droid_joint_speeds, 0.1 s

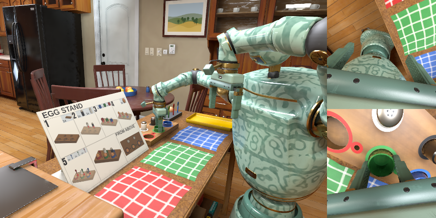R joints 50 96 -46 120 118 -94 60, 390 -457 827, 0 0 -100, -10 -100 0, 49. L joints 148 16 -92 112 164 -103 125, 348 13 1064, 0 0 -100, 0 -100 0, 110. Torso joints 193. Base. Camera 788 571 1252, -37 -89 -28, -93 37 4

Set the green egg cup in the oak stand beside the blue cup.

[0.00, -0.02, 0.01, -0.01, -0.02, 0.00, 0.00, 0.42, 0.00, 0.00, 0.00, 0.00, 0.00, 0.00, 0.00, 0.00, 0.000, 0.000, 0.000, 0.00]
